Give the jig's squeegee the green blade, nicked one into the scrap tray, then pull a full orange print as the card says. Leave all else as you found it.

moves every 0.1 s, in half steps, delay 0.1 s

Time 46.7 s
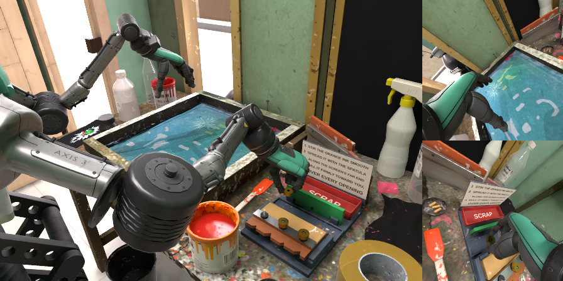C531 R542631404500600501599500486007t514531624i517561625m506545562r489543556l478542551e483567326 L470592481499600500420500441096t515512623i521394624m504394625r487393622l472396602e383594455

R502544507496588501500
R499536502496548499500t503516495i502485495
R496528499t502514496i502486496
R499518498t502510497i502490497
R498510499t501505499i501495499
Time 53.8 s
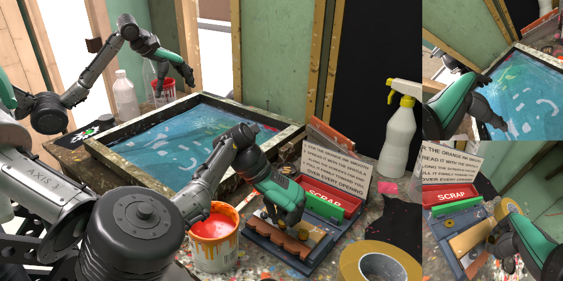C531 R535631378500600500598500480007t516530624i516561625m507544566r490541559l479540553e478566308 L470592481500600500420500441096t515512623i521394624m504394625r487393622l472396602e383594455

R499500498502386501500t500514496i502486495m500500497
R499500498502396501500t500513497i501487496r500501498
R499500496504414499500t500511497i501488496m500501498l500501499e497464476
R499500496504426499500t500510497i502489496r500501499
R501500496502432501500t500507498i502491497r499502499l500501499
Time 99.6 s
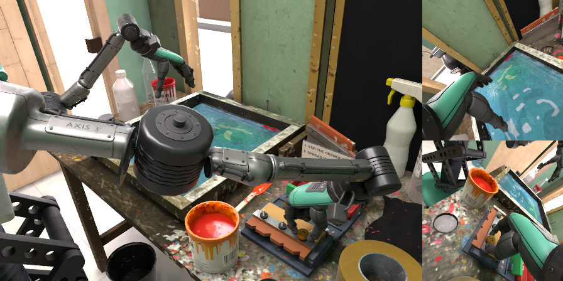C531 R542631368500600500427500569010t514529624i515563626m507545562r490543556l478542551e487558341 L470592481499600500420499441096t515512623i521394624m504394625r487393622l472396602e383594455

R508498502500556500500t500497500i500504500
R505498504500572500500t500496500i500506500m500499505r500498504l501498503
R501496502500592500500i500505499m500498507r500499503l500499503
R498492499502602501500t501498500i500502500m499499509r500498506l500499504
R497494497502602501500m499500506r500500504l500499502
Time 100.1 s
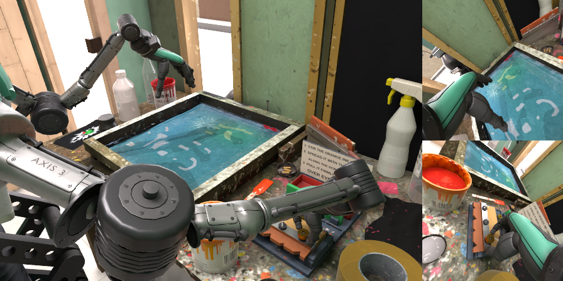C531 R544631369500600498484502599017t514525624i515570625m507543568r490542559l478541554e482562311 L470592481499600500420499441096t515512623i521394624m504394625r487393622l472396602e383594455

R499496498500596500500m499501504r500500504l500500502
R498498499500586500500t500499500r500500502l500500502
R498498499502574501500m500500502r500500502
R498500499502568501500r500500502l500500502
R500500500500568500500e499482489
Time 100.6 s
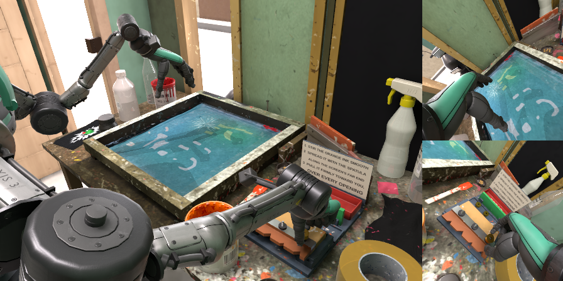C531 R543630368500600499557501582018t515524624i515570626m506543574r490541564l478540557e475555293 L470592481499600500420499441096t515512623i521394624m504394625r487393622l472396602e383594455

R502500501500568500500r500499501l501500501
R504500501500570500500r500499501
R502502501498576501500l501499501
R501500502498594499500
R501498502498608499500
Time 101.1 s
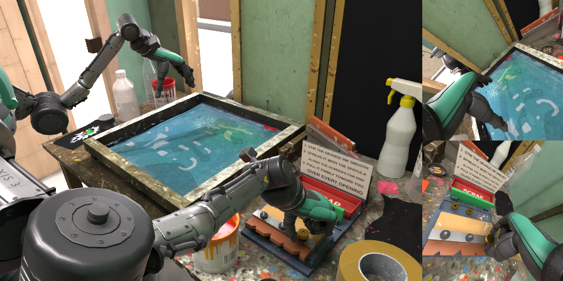C531 R543631368499600500595501532018t515524624i515570626m506543574r490540566l479540559e475555293 L470592481499600500420500441096t515512623i521394624m504394625r487393622l472396602e383594455

R501498502498616499500
R499496502498616501500e523546584
R496498499498616501500
R496498499498616501500
R494502498497616503500
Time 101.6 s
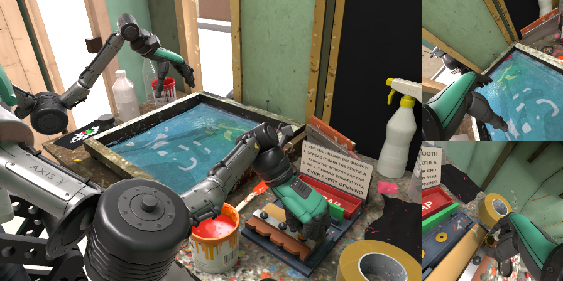C531 R544630369501600501576500435018t515524624i515570626m506543574r490540566l479539559e480566310 L470592481499600500420500441096t515512623i521394624m504394625r487393622l472396602e383594455

R494502500497598503500
R496502501497556503500
hold
hold
hold
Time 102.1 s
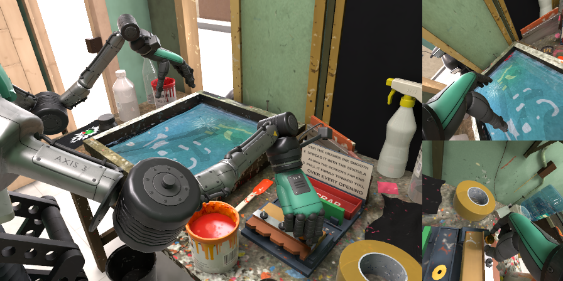C531 R543630369500600500530500405018t515524624i515570626m506543574r490540566l479539559e481571328 L470592481499600500420499441096t515512623i521394624m504394625r487393622l472396602e383594455

hold
Rt500504500i500495500
Ri500494500
R498498499t500504500i500494499
Rt500504500i500495499
Ri500497500
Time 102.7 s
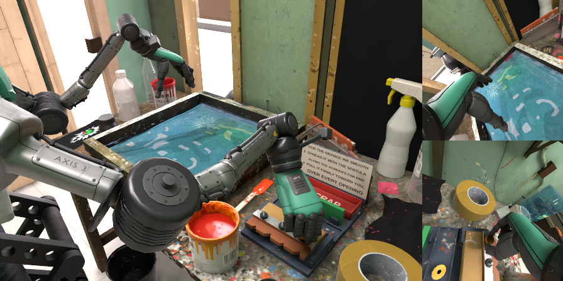C531 R543630369500600500531500405012t515528624i516565626m506543574r490540566l479539559e481571328 L470592481499600500420499441096t515512623i521394624m504394625r487393622l472396602e383594455

R500500500t500501500i499500500
Rt500506498i500494498m500500498r500500499l500500499
Rt501513496i502488496m500500497r500500497l500500497
R500500500500484500500t501516495i502485495m500500497e503492482
R502500499502442501500m500500497r500500497l501501497
R502500499502404499500i503485495m500500497r500500497
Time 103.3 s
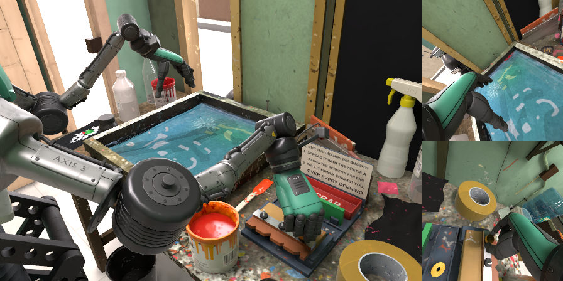C531 R543631369500600500539500408007t515530624i515562625m506543571r490540563l479539557e481571327 L470592481499600500420499441096t515512623i521394624m504394625r487393622l472396602e383594455

R501500498502388499500m500500497r500500497l501501498
R501500498501386498500m500500497r500500497l500500498e484458399
R500500500501386498500
R498500499502386501500t502516495m500500497r500501497l500500498
R496502499502386501500
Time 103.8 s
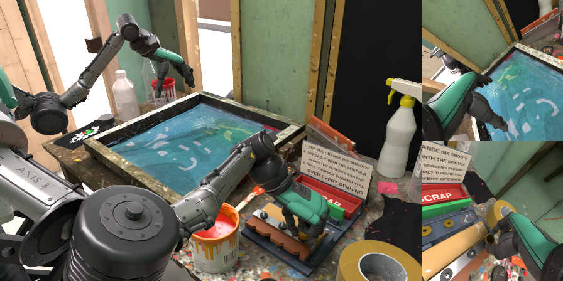C531 R543631369500600499598500483007t515530624i517561625m506543567r490540559l479540553e478562303 L470592481500600500420500441096t515512623i521394624m504394625r487393622l472396602e383594455

R496502499504392501500t502515496m500500497l500501498e484452449
R496500499504408501500m500501498r500501498
R497502497502422499500
R496502499502428499500
R496502499502432501500t502512496m500501499r499502499
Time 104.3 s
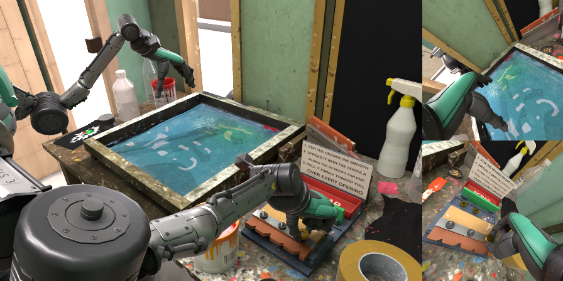C531 R543631368500600499578500562007t515532624i516563625m506544564r490542556l478541551e475552292 L470592481499600500420499441096t515512623i521394624m504394625r487393622l472396602e383594455

R499502498502434501500
R497502497502434501500
R496502499502428501500
R496502499502418501500
R496502499502408501500
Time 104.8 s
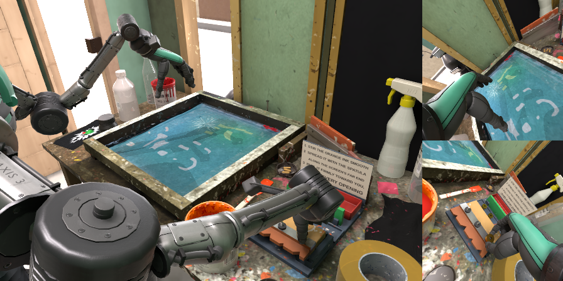C531 R543631368501600500528500596007t516532623i516563625m506545563r490543556l478541551e476555295 L470592481499600500420500441096t515512623i521394624m504394625r487393622l472396602e383594455

R498502499502398501500e536528590
R498504499500396500500
R498502499500416500500
R496502499499442502500
R497502497499456502500
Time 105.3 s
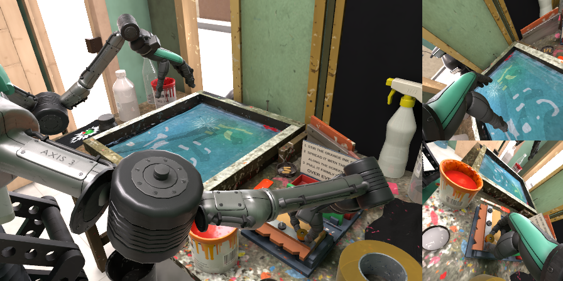C531 R543631368501600501451500587007t516532623i516563625m506545563r490543556l478541551e484561316 L470592481499600500420499441096t515512623i521394624m504394625r487393622l472396602e383594455

R497502497498460499500
R499504498498460499500
R498504499498464499500e506482608
R496502499
R497500497498494501500
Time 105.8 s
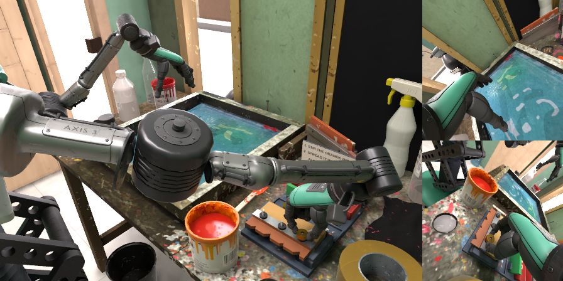C531 R543631368501600501425500566008t515531623i516562625m506545563r490543556l478541551e487559338 L470592481500600500420500441096t515512623i521394624m504394625r487393622l472396602e383594455

R497502495
hold
hold
R498500499500496500500t502509498i501489497
R498500499500498500500t500502499i500498499
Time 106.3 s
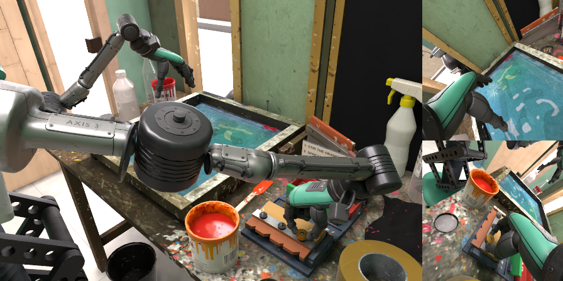C531 R542631368500600500424500565008t515531623i516562625m506545563r490543556l478541551e487558342 L470592481499600500420499441096t515512623i521394624m504394625r487393622l472396602e383594455

R500504500499516502500t500499500i500501500
R501504498499536502500t500499500i500502500
R501500498500548500500t501499500
R499496498500550500500t500498500i500502500
R500498500500564500500t500497500i501503500
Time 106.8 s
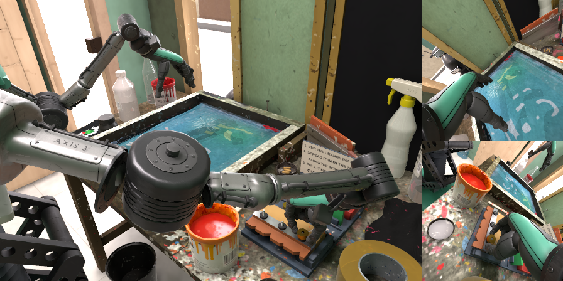C531 R543631368500600500442500581011t515529624i516565625m506545563r490543556l478541551e486560327 L470592481499600500420499441096t515512623i521394624m504394625r487393622l472396602e383594455

R500498500499588502500
R498498499501604502500
R498496499502604501500e464464397
R498496499500598500500
R499498502500586500500t500499500i499500500m500499502r500499502l500499502
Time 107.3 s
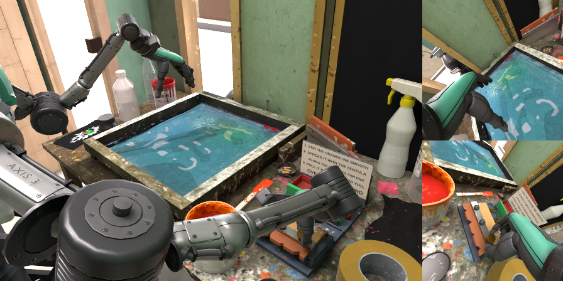C531 R543631368500600499517501598015t515527624i517568625m506545563r490543556l478541551e478558300 L470592480499600500420500441096t515512623i521394624m504394625r487393622l472396602e383594455

R499500504500574500500
R499498502500568500500i499499500
R499498502500566500500
R502498501500566500500m500500503r500500502l501500502
R502498501500568500500t500499501i500501500m500499505l500500502
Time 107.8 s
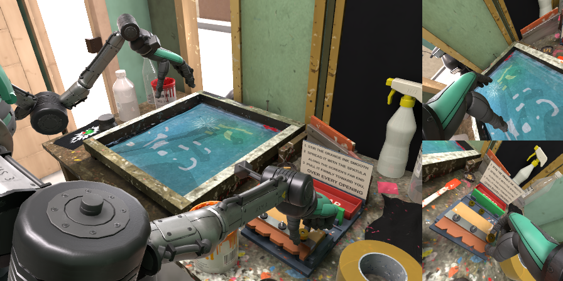C531 R542631368499600499573501568015t515526624i516568625m506544565r490542558l478540553e475552292 L470592481499600500420499441096t515512623i521394624m504394625r487393622l472396602e383594455

R504498501500574500500m500500506l500500503
R501500502498590499500t500499500m500500505r500500502
R503498503498606499500t500499500i499501500m500499503
R504498501498614499500m500500502r500497504l501500502e524544566
R502500501498616499500m500500502r500498504
